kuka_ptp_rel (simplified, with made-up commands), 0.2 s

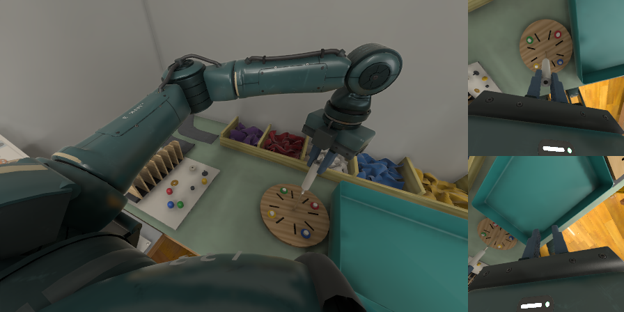R joints 144 74 -125 114 -70 101 -112, 360 -357 1101, -1 1 -100, -51 -86 0, 24. L joints 98 9 -83 88 97 -99 49, 428 -31 1055, 0 0 -100, -52 -86 0, 18. Torso joints 396. Base. Head 26 43. Camera 104 36 1329, 66 32 -68, 44 -90 0

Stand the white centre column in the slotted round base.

R: PTP_REL {A1 -0.03, A2 -0.07, A3 0.00, A4 -0.04, A5 0.02, A6 -0.03, A7 0.01}
L: PTP_REL {A1 -1.00, A2 0.19, A3 -0.62, A4 0.50, A5 -0.90, A6 0.83, A7 0.09}
L: GRIP(14.3)
